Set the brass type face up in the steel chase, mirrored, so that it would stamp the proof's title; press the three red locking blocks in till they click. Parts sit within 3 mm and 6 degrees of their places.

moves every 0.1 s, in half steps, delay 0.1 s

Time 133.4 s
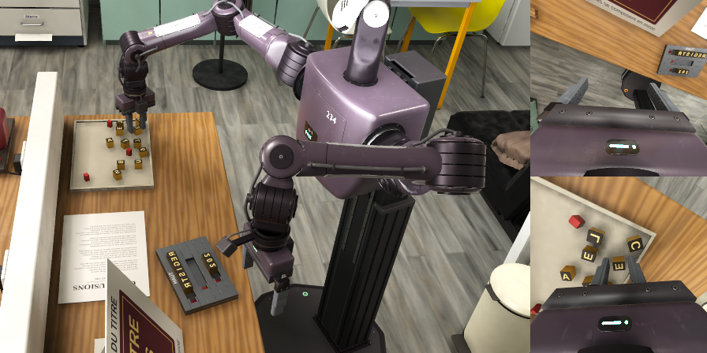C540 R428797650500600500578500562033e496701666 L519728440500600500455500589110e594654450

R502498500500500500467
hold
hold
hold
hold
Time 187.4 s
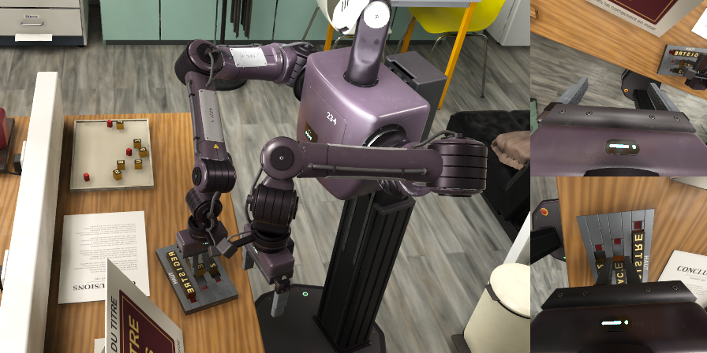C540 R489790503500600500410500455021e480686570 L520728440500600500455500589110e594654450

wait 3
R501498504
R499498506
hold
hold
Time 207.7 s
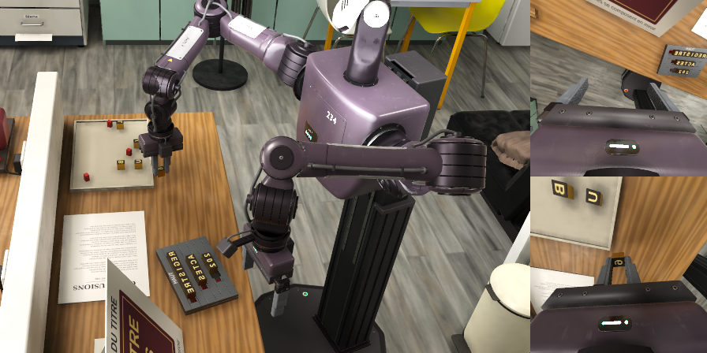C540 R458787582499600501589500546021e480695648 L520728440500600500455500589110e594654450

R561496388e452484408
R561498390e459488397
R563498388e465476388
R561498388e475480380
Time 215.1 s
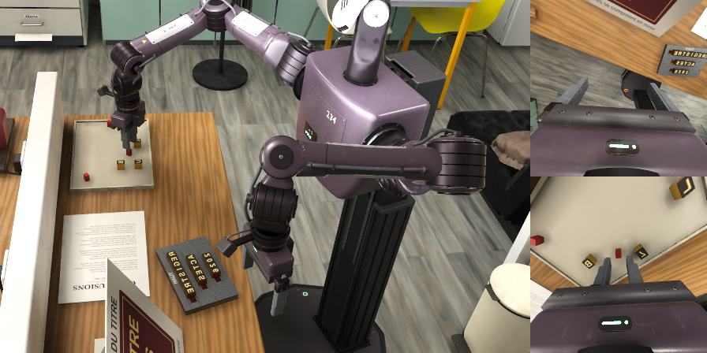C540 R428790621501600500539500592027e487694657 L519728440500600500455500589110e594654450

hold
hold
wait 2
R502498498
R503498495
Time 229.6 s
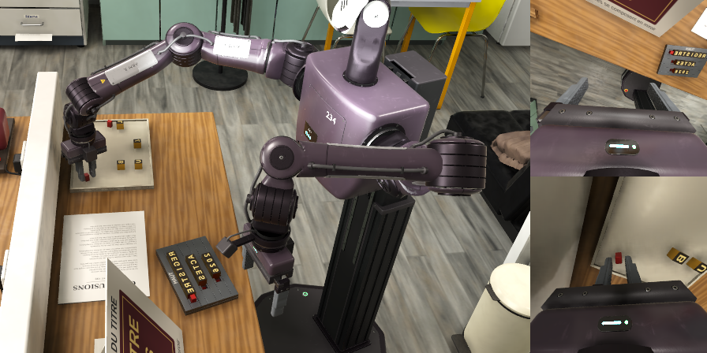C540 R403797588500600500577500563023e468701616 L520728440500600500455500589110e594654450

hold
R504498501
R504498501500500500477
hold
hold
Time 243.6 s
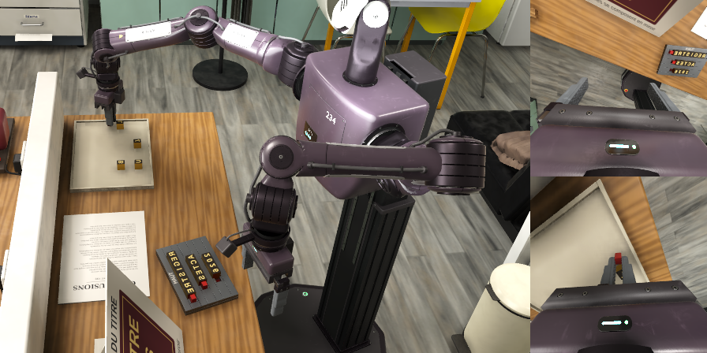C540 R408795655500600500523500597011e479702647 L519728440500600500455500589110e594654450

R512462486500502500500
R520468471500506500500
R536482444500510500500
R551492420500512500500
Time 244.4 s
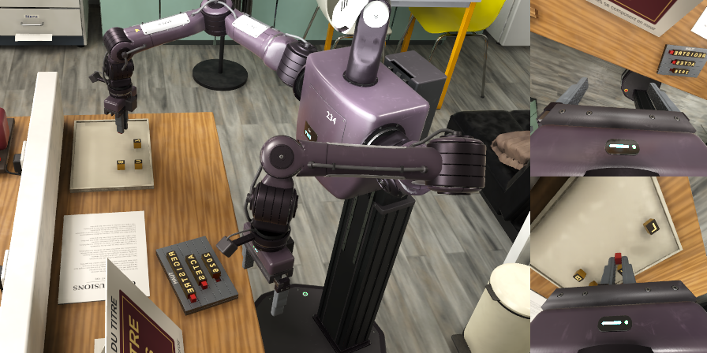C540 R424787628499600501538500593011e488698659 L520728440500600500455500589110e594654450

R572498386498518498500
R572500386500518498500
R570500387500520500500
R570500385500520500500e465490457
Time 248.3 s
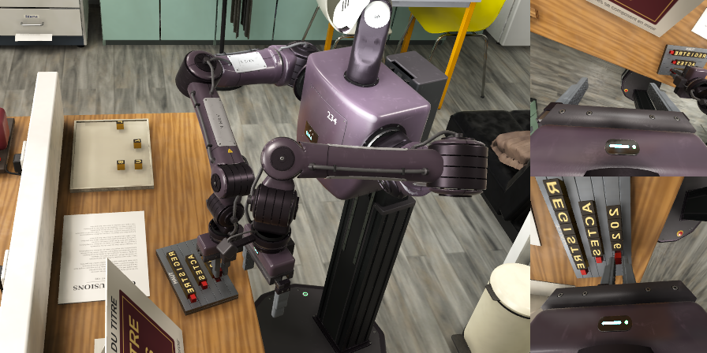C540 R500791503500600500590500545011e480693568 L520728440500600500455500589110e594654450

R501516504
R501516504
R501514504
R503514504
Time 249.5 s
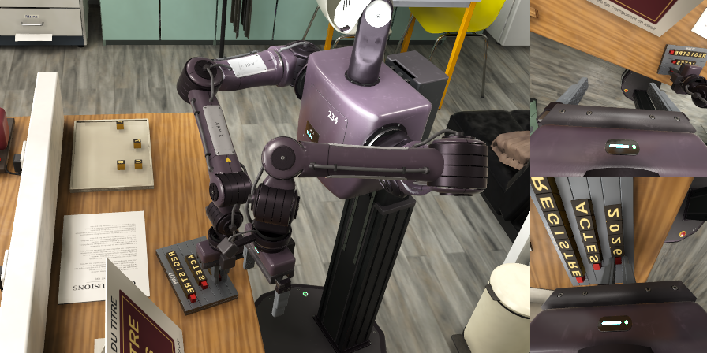C540 R500797503500600500590501544011e481696567 L520728440500600500455500589110e594654450

R501500504
R501494504
R501492504
hold
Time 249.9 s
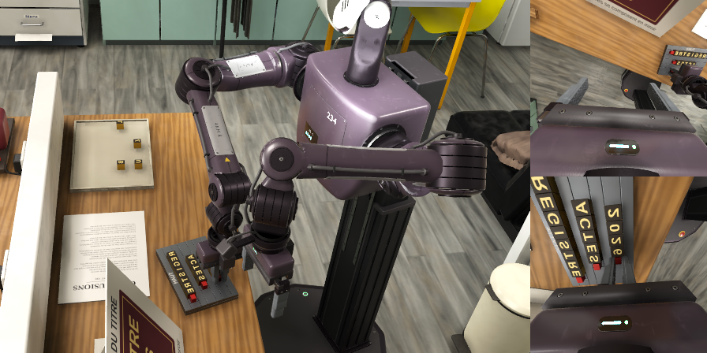C540 R500797503500600500590500544011e480696567 L520729440500600500455500589110e594654450

hold
hold
R501492504500500500515
hold
hold
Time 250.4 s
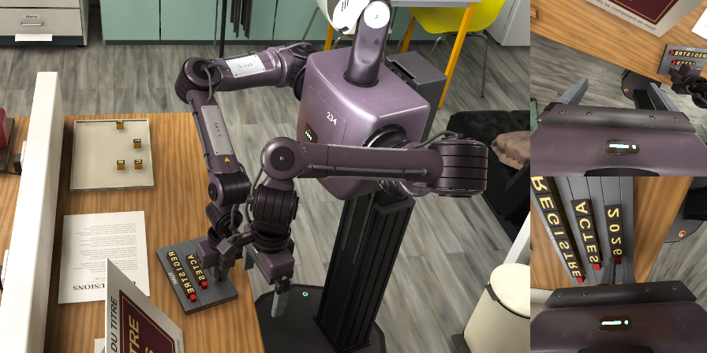C540 R500797503500600500590500544013e480696567 L520728440500600500455500589110e594654450

hold
R503496504
R500482502
R500460502
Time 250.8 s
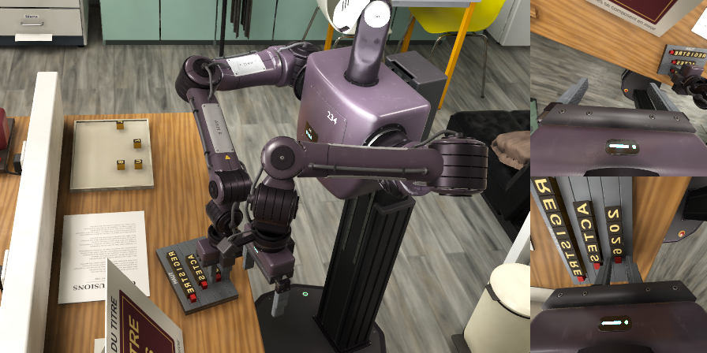C540 R500794503500600500590500544026e480695568 L520728440500600500455500589110e594654450

R501432504e503458508
R503408504e509434509
R503396510e514418514
R506394515e519410521
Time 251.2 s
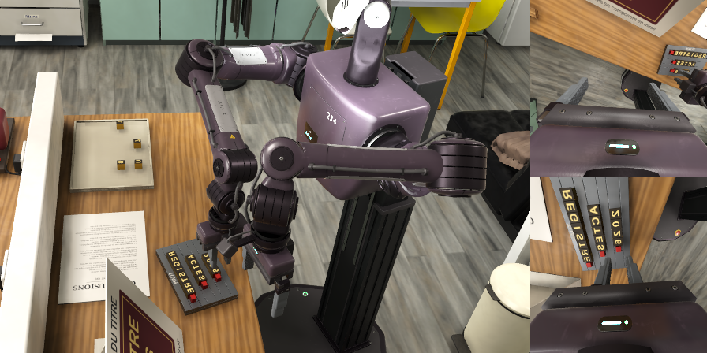C540 R500776503500600500590500544026e481681571 L520728440500600500455500589110e594654450

R511406533e513426534
R517426550e507440546
R519456560e503454548
R522480566e496474545
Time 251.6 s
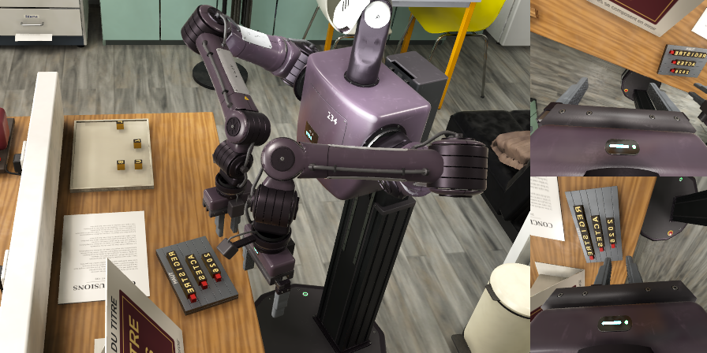C540 R503760512500600499590501544026e483666581 L520728440500600500455500589110e594654450

R522494566e488492544
R521498562e488498540
R518500552
R514500538
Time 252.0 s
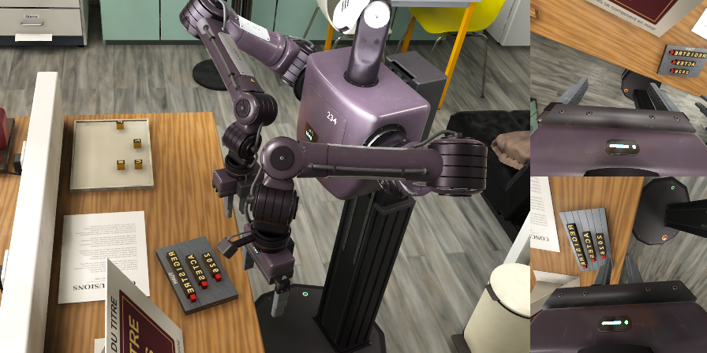C540 R508759525500600499590500544026e481665591 L520728440500600500455500589110e594654450

R509500521
R503500510
hold
hold
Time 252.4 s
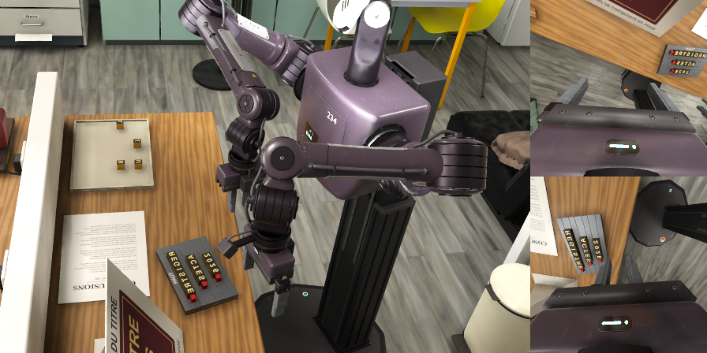C540 R508759528500600500590500544026e480665593 L520728440500600500455500589110e594654450

hold
hold
hold
hold
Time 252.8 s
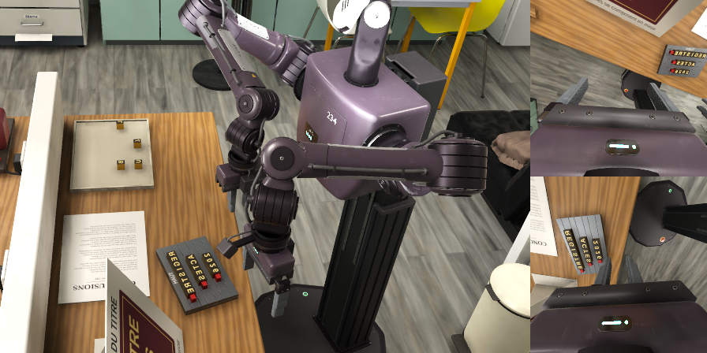C540 R508759528500600500590500544026e480665593 L520728440500600500455500589110e594654450

hold
hold
hold
hold
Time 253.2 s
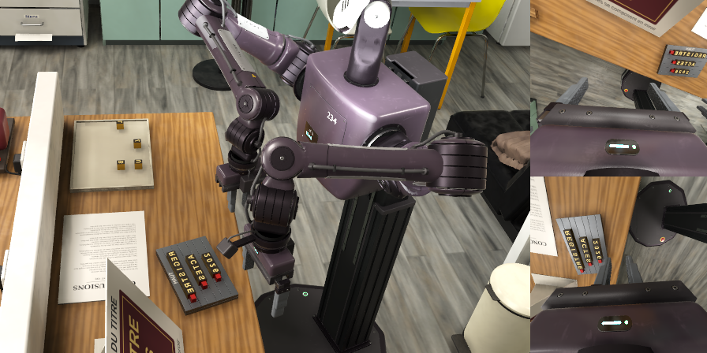C540 R508759528500600500590500544026e480665593 L520728440500600500455500589110e594654450

done
